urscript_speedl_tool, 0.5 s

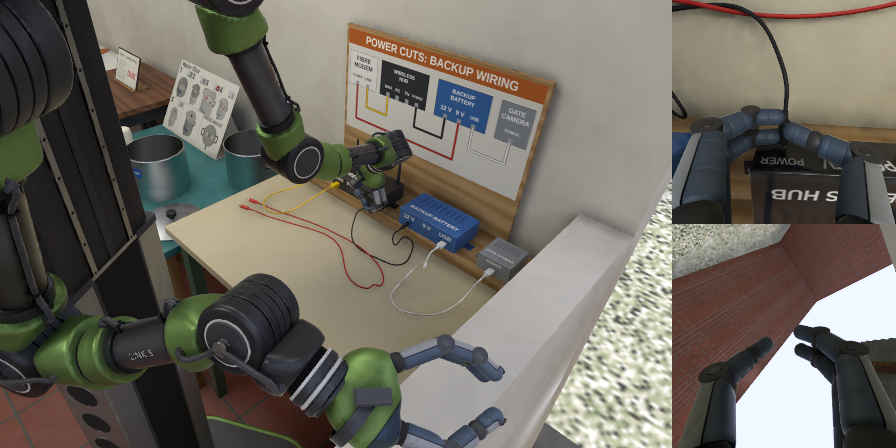R 149 406 267, 99 8 9, -4 -53 85, 22, tips 0 -20 146, 12 19 147, -12 19 147. L 105 814 1144, -4 100 -3, -68 0 73, 1, tips 0 8 124, 12 -9 129, -12 -10 130. Base. Camera 865, 1 61 80, 100 -2 0

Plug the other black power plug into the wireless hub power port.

speedl(in_tool([-0.001, -0.001, -0.002, 0.00, 0.00, 0.00]), a=5) # right
rq_move(210) # right
set_thumb([0.000, 0.000, 0.000]) # right
set_index([0.000, 0.000, 0.000]) # right
set_middle([0.000, 0.000, 0.000]) # right
speedl(in_tool([-0.018, 0.001, -0.001, 0.00, -0.01, 0.00]), a=5) # left
rq_move(255) # left
set_thumb([0.000, 0.000, 0.000]) # left
set_index([0.000, 0.000, 0.000]) # left
set_middle([0.000, 0.000, 0.000]) # left
set_base([0.000, 0.000, 0.000])
